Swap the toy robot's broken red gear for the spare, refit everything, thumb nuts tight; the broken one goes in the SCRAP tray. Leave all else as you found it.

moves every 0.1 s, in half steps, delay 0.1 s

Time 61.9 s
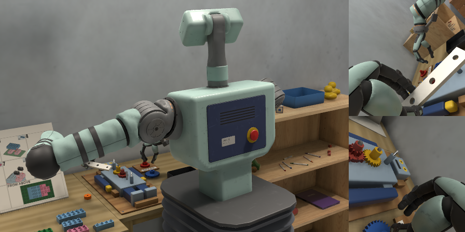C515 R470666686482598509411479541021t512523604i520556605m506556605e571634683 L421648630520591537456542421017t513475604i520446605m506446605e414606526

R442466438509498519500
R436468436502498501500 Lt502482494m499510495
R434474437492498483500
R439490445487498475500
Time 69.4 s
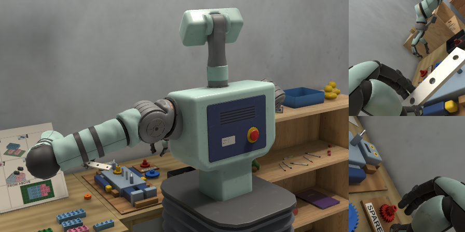C515 R477666707481597515415476546024t513522604i520558606m505558605e580625690 L421648630520591536456542421017t513475604i520446605m506446605e414606527

R438506547482488477500
R454506537486492481500
R469504526490494487500
R486502513
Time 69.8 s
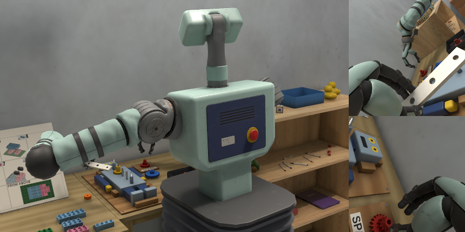C515 R466668715495600503409494541024t513522604i520558606m505558605e562616693 L421648630520591537456542421017t513475604i520446605m506446605e414606526

R498498504498498499500
hold
hold
R504514502i500498499m500499500
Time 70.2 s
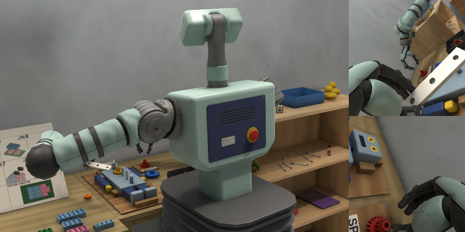C515 R466668716495600502409495541024t513522604i520558606m505558605e561616693 L421648630520591537456542421017t513475604i520446605m506446605e414606526

R502532505
R503536503i500499500
R504534500t500501500
R504526500
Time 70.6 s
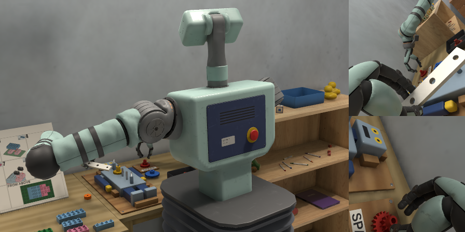C515 R466676716495600502409495540022t513522604i520557605m505557605e560619691 L421648630520591537456542421017t513475604i520446605m506446605e414606526

R503518499t500503500i500497500m500498500
R503510499t500505500i500494500m500496500
Rm500496500
R503498499t500504500i500494500m500496500
